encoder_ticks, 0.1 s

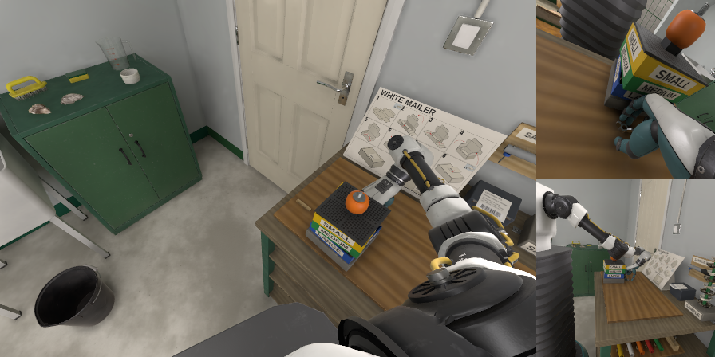R joints 15 51 62 83 -106 -106, 303 -511 28, -13 3 -99, -1 100 3, 30, tips 15 24 124, 23 69 126, 6 69 125, -10 40 66, -22 39 60. Torso joints 445. Base. Head -24 49. Camera 63 -39 694, 60 -26 -76, -41 -91 0
2215,2628,2753,2993,840,842,30,15,24,124,23,69,126,6,69,125,-10,40,66,-22,39,60,445,0,0,2048,1775,2605

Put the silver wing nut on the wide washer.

2213,2629,2756,2994,841,843,20,15,29,124,23,63,125,6,65,125,-10,40,66,-21,39,60,445,0,0,2048,1775,2605
